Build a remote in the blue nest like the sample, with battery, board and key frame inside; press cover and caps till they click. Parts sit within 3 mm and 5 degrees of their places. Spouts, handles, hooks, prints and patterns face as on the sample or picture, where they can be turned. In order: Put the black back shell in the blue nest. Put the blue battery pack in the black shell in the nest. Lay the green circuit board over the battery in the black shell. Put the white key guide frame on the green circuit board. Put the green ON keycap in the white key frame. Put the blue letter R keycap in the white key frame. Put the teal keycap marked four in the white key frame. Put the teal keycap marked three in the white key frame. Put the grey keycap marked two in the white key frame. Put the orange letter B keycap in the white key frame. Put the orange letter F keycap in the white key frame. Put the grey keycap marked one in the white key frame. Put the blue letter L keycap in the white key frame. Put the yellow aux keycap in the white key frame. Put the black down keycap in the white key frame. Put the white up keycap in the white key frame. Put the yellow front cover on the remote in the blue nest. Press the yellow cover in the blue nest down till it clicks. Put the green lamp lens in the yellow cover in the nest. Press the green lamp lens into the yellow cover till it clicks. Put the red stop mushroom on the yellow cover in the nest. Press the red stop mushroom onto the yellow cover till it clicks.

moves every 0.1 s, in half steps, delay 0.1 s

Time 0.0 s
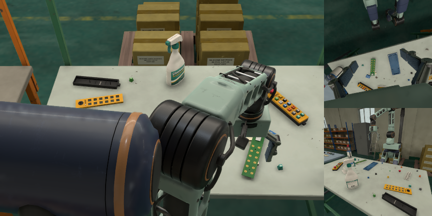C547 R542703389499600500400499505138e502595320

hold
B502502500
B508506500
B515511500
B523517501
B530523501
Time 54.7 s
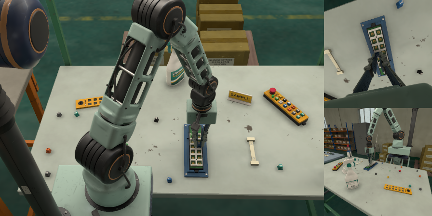C547 R523761449500600499400500504010e493613422

R500508500
R500504500500500500505
hold
hold
hold
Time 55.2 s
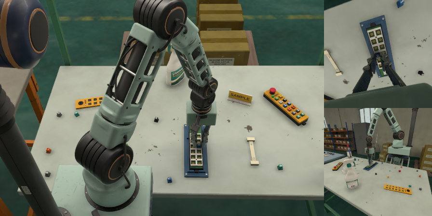C547 R523763448500600499400500505016e494614423

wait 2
R500480500
R504460499500502500513
R527450490500512500500
R554452482500526500500
R580470477500542500500
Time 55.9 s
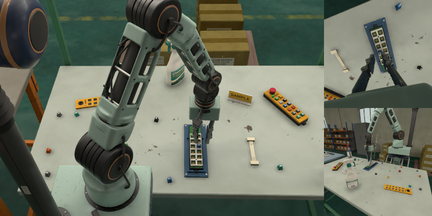C547 R527754447500600499401500511029e491610419

R597488472500554500500
R607498469500560500500
R608500467500562498500
R606500467500560498500
R602500467500558498500
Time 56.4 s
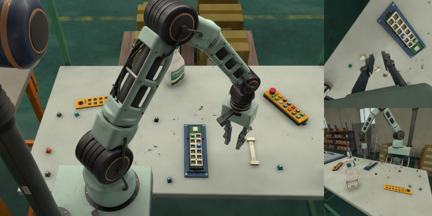C547 R553752439499600499419500559029e499614417

R606500467500560498500
R604502467500560498500
R604506467500560498500
R599512470502556498500
R578530477502546498500
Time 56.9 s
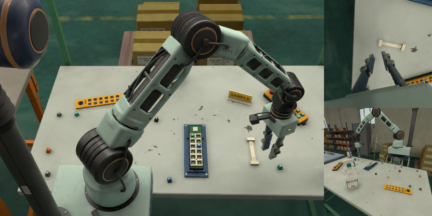C547 R582753430499600499464500593029e513626420

R556546482500536498500
R529546492500520498500
R512536496500508498500
R502522500
R500512500
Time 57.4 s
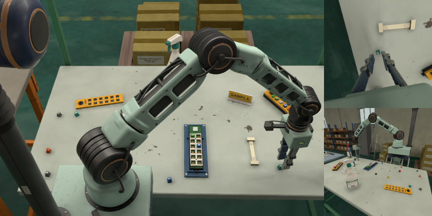C547 R593762427499600499486501599029e523638421

R500504500
hold
hold
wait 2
R500510502502500500500
R500518502
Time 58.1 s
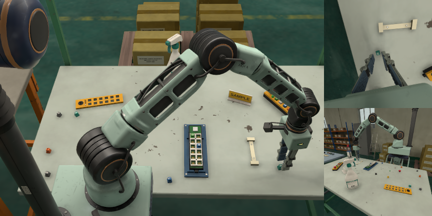C547 R593764427500600499486500599029e524639421

R498522500
R500518502
R500512500
hold
hold
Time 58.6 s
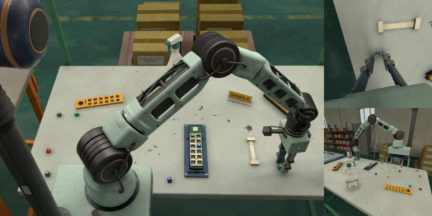C547 R593768427500600500486500599029e525642421

R500500502500500500480
hold
R500500500
hold
hold
hold
